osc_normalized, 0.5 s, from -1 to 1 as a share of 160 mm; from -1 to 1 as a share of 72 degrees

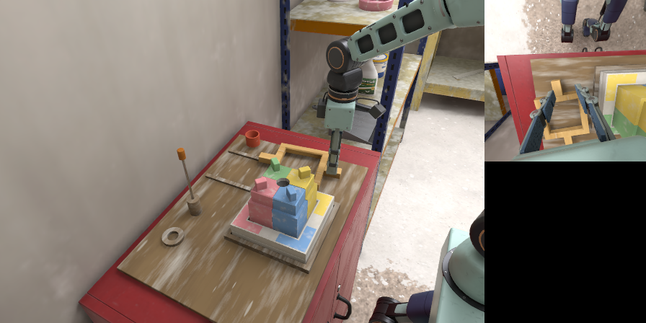R 386 -169 85, 2 2 -100, -23 97 1, 50. Base. Camera 201 521 669, 43 -64 -64, -86 -50 -9

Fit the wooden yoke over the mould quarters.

[0.043, -0.117, -0.128, -0.001, -0.004, -0.059, 0.28, 0.000, 0.000, 0.000]
